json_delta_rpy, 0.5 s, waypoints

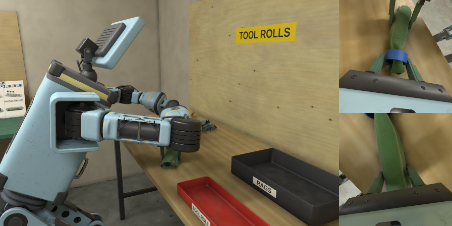R 451 -88 18, 12 24 -96, 89 -46 0, 61. L 519 47 33, -33 -64 -69, -89 46 0, 57. Base. Camera 11 -1136 501, 37 90 -24, 92 -39 -2

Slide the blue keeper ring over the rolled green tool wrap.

{"right": {"position": {"x": 0.0, "y": -0.2, "z": 0.2}, "grip": 0.50}, "left": {"position": {"x": 0.0, "y": 0.0, "z": 0.1}, "grip": 0.47}, "base": {"forward": -0.1, "left": 0.2, "turn_left": 0.0}}
